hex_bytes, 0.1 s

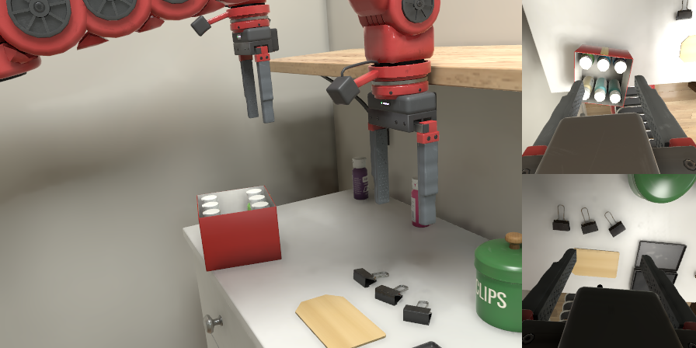R 154 220 590, 0 100 0, 36 0 -93, 80. L -15 128 845, 1 100 1, 36 0 -93, 63. Camera 376, -3 27 96, 99 11 0

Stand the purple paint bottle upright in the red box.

7D280F7FE8008008020008227E6841806826808666
